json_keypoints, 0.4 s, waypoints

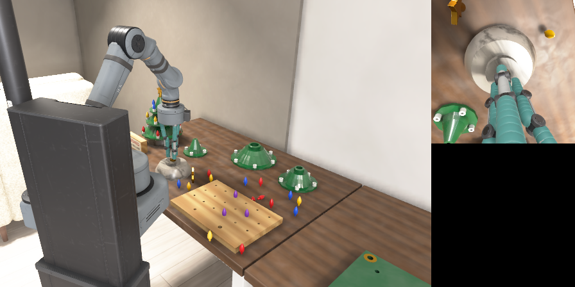R 466 72 80, 0 1 -100, -97 23 0, 20. Base. Camera -592 -503 664, 85 32 -41, 36 -93 1
{"arm": {"points": [466.5, 71.7, 200.0, 486.0, 67.6, 79.9, 446.9, 77.0, 80.0]}, "base": [0.0, 0.0, 0.000]}

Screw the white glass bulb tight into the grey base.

{"arm": {"points": [465.9, 72.3, 199.8, 473.6, 57.9, 79.8, 459.3, 87.0, 79.8]}}
